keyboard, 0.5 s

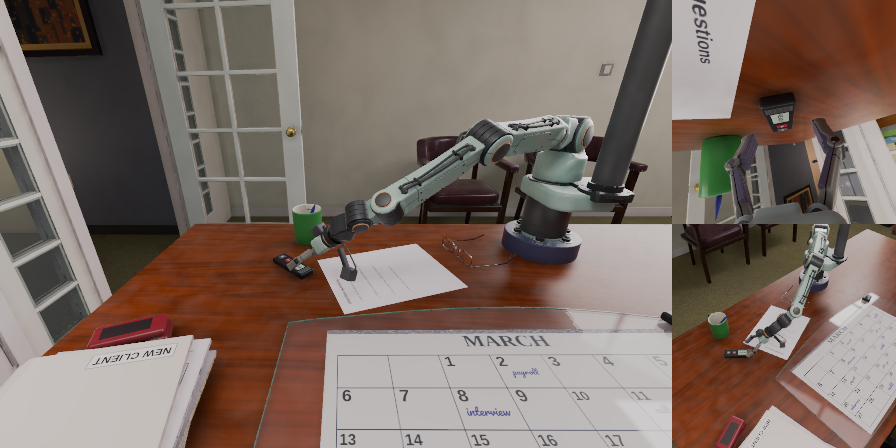R -80 352 620, -58 68 45, -60 0 -80, 62. Camera 397, -1 40 92, 100 2 0

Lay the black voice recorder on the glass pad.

> f15
